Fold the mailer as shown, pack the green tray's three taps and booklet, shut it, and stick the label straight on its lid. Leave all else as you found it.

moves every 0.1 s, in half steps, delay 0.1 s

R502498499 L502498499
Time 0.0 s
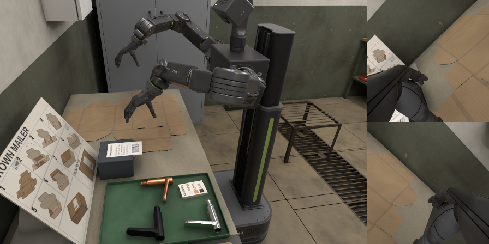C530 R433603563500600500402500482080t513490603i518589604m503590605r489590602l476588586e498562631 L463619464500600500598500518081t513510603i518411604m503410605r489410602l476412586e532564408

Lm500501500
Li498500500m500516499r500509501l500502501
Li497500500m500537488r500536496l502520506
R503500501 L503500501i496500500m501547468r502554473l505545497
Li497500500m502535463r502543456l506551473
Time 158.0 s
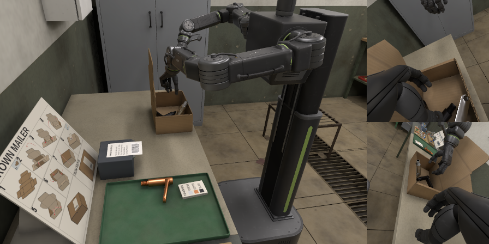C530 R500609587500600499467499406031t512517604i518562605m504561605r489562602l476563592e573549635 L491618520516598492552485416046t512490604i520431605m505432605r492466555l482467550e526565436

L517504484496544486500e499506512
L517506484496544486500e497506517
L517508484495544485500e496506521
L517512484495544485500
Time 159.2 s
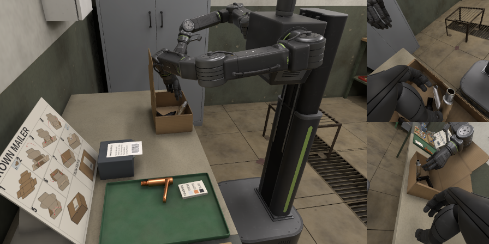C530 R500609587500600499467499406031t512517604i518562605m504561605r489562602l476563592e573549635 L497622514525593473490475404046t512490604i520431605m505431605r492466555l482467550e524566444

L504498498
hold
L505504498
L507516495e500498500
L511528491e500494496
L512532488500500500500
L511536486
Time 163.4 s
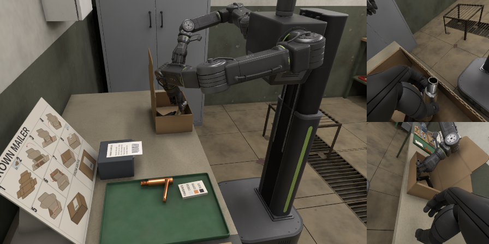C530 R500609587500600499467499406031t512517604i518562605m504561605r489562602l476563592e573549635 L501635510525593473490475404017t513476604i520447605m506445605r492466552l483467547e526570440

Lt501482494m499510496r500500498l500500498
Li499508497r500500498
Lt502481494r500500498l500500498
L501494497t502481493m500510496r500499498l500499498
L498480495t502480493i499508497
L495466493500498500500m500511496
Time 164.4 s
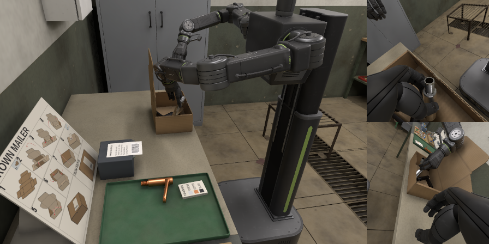C530 R500609587500600499467499406031t512517604i518562605m504561605r489562602l476563592e573549635 L499628509525594475495475403016t513475604i520447605m506445605r491465547l482466543e526567438

L490484502504460514500e506480469
L490486502504460514500e504478474
L490488502504460514500e505478476
L490490502504460514500e503474481
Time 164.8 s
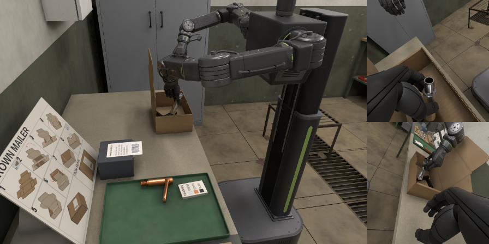C530 R500609587500600499467499406031t512517604i518562605m504561605r489562602l476563592e573549635 L496626510522596481519477404016t513475604i520447605m505445605r492464547l482465543e526562434

L489492505505458515500
L489492509505458515500
L489494516505458515500
L490496522504458514500
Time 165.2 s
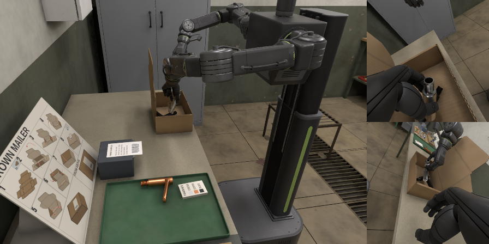C530 R500609587500600499467499406031t512517604i518562605m504561605r489562602l476563592e573549635 L494625511518598488543482412016t513475604i520447605m505445605r492464547l482465543e527558431

L491500530504460514500
L489504535505460515500
L488506538505460515500
L489506540505458515500
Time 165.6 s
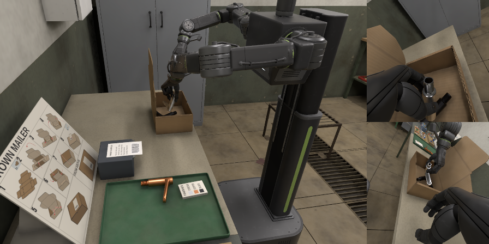C530 R500609587500600499467499406031t512517604i518562605m504561605r489562602l476563592e573549635 L491626518511599494566488426016t513475604i520447605m505445605r492464547l482465543e525556435

L489506540505458515500
L488506542505458515500
L488508542505458515500e493524549
L490506537506462513500e494518546
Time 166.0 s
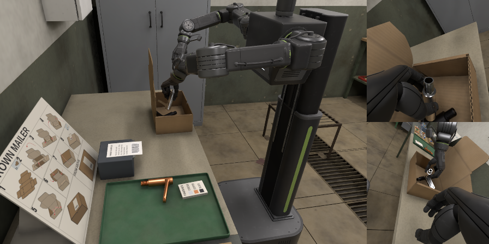C530 R500609587500600499467499406031t512517604i518562605m504561605r489562602l476563592e573549635 L489627525504600498582496443016t513475604i520447605m505445605r492464547l482465543e524559442

Le497514532
L500500509502488505500
hold
Lm500514493
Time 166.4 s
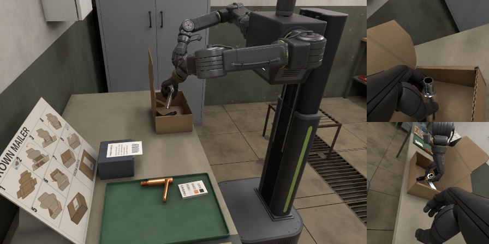C530 R500609587500600499467499406031t512517604i518562605m504561605r489562602l476563592e573549635 L487628528500600500588500453016t513475604i520447605m505445605r492464547l482465543e524561445

hold
hold
L500506496
L497518488
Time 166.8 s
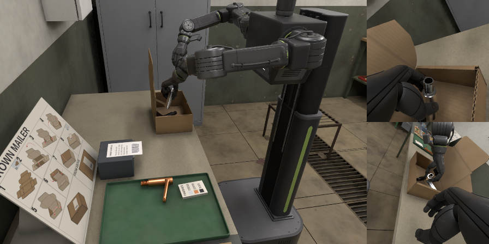C530 R500609587500600499467499406031t512517604i518562605m504561605r489562602l476563592e573549635 L487628528500600500588500453016t513475604i520447605m506445605r492464547l482465543e524561445

L495528485
L495532485
L499530492
L502526499
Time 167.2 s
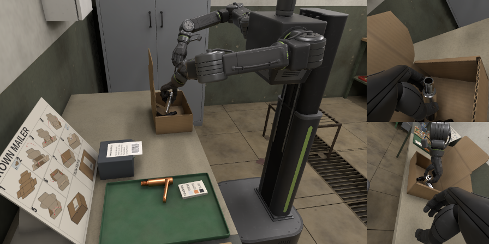C530 R500609587500600499467499406031t512517604i518562605m504561605r489562602l476563592e573549635 L486634526500600500588500453016t513475604i520447605m506445605r492464547l482465543e524565444

L507524506
L508522508
L508522508e500512515
L508524508e500510515
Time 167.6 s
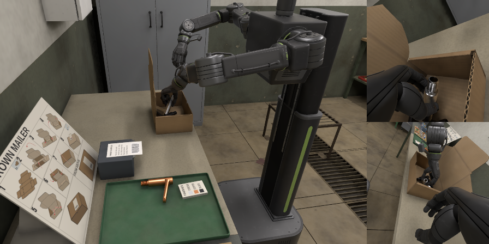C530 R500609587500600499467499406031t512517604i518562605m504561605r489562602l476563592e573549635 L487637527500600500588500453016t513475604i520447605m506445605r492464547l482465543e525567446

L507524506
L507526506
L507526506
L506524504
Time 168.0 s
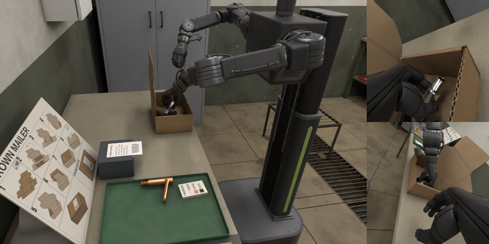C530 R500609587500600499467499406031t512517604i518562605m504561605r489562602l476563592e573549635 L488642529500600500588500453016t513475604i519448605m506446604r492464547l482465543e525570448

L505518502
hold
L502502499
hold
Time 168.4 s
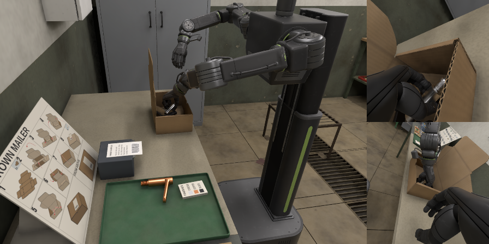C530 R500609587500600499467499406031t512517604i518562605m504561605r489562602l476563592e573549635 L488645529500600500588500453014t513475604i519448605m506447603r492464547l482465543e525572449

hold
Lt501487496i500505498m499507498
L502496499t500498500i500501500m500501500
Lt500501500i500499500m500499500
L502490499t500501500i500499500
L502470499t500501500i500498500m500498500
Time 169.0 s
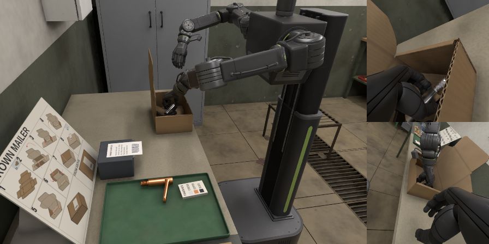C530 R500609587500600499467499406031t512517604i518562605m504561605r489562602l476563592e573549635 L488644529500600500588500453017t513476604i520447605m506446604r492464547l482465543e525572449

L502444499t500502500i500498500m500498500
L501412497t500506500i500493500m500493500r500500501l500501502e490444491
L505390496t500506499i500492499r500501503e490426483
L506382480t500504500i500494500m499496501r500503504l501502505
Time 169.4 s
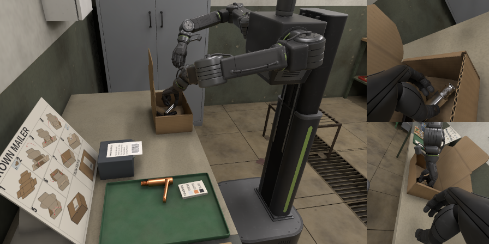C530 R500609587500600499467499406031t512517604i518562605m504561605r489562602l476563592e573549635 L488637529500600500588501453024t512480604i520443605m506442604r492464547l482465543e524567448

L513388459t500501500i500498500r500501505l500501503
L521418423499498498500l500500503
L528452391499496498500r500500503l500500501
L534480369l500500501e536478384
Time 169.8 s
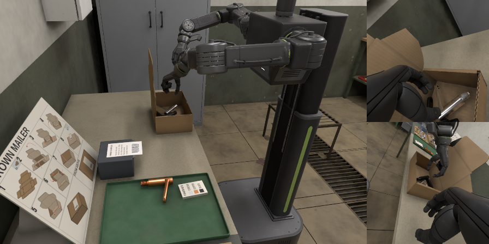C530 R500609587500600499467499406031t512517604i518562605m504561605r489562602l476563592e573549635 L490618522499600500588501453033t512483604i520438605m505438605r492466553l481466548e525554435

L534492360500494500500r500500502l500500501e547480374
L536496359e558484378
L536496359499494498500l501500501e568484378
L536498359e579486382
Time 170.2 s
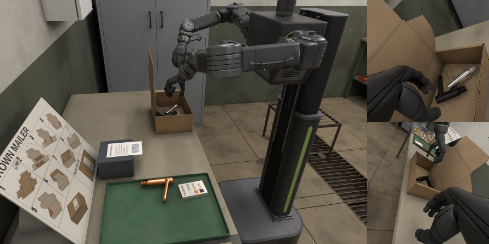C530 R500609587500600499467499406031t512517604i518562605m504561605r489562602l476563592e573549635 L496616499499600501590501456033t512483604i520438605m505438605r492466555l481466549e534551414

Re497500499 L536496359499496498500
L538498359499496498500l500501501
L538498359499494498500e612490398
L534496358499494498500
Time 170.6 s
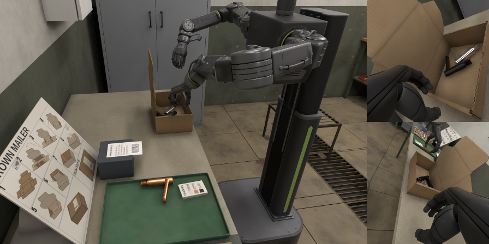C530 R500609587500600499467499406031t512517604i518562605m504561605r489562602l476563592e573549635 L501616479499600501591501458033t512483604i520438605m505438605r492466555l482467550e546550400

L529500358499492498500
L516506357500490500500
L502512357500486500500
L486516360500482500500
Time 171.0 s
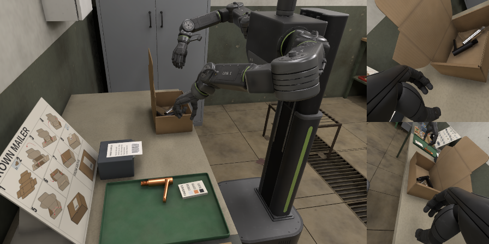C530 R500609587500600499467499406031t512517604i518562605m504561605r489562602l476563592e573548635 L505615456500600501592500461033t512483604i520438605m505438605r492466555l482467550e567549386

L473520361497478499500e565502478
L464524365497476499500
L459526367498474501500
L457528368498474501500
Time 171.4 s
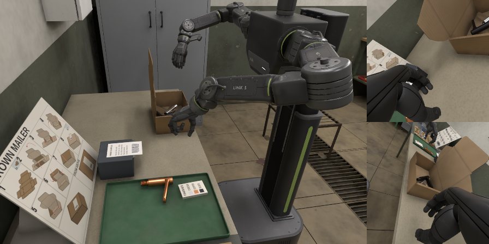C530 R500609586500600499467499406031t512517604i518562605m504561605r489562602l476563592e573548635 L502619432500600501596500472033t512483604i520438605m505438605r492466555l482467550e580550381

L456526366498472501500
L456526366500472500500
L459524374500474500500
Re497500499 L472518412498482501500e486500504
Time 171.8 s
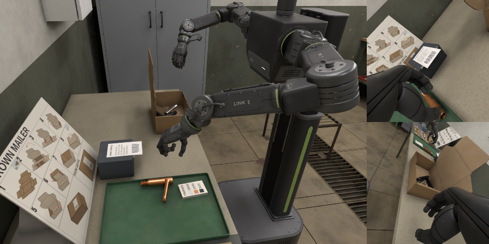C530 R500609586500600499467499406031t512517604i518562605m504561605r489562602l476563592e573548635 L493624407500600501599500489033t512483604i520438605m505438605r492466555l482467550e582552380

Re498510501 L486510454
hold
L501498497
hold
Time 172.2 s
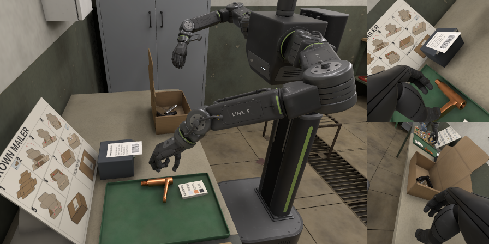C530 R500609586500600499467499406031t512517604i518562605m504561605r489562602l476563592e573549635 L491626399500600500600500495033t512483604i520438605m505438605r492466555l482467550e581552380

hold
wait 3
L502500504
hold
hold
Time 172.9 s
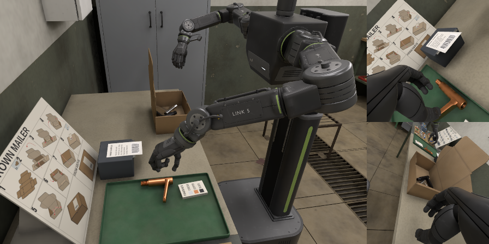C530 R500609586500600499467499406031t512517604i518562605m504561605r489562602l476563592e573549635 L491626399500600500600500495033t512483604i520438605m505438605r492466555l482467550e580552380

hold
hold
L502524499
L503546497500502500500
L503564497
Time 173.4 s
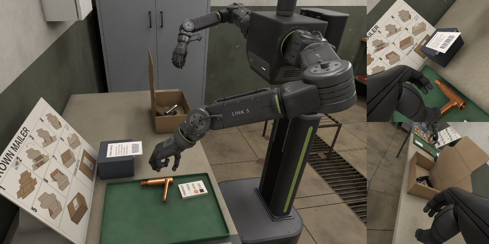C530 R500609586500600499467499406031t512517604i518562605m504561605r489562602l476563592e573549635 L491628399500600500600500495033t512483604i520438605m505438605r492466555l482467550e579553381

L503564497500504500500
L502556499
L502548499
L502544499
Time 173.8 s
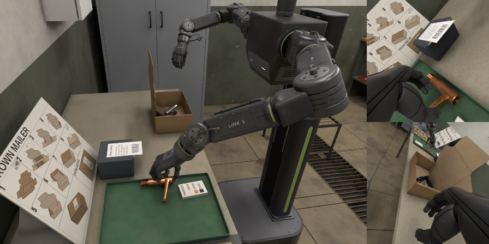C530 R500609586500600499467500406031t512517604i518562605m504561605r489562602l476563592e573549635 L491638399500600500600500493033t512483604i520438605m505438605r492466555l482467550e576556382

L502540499
L502528499
hold
hold
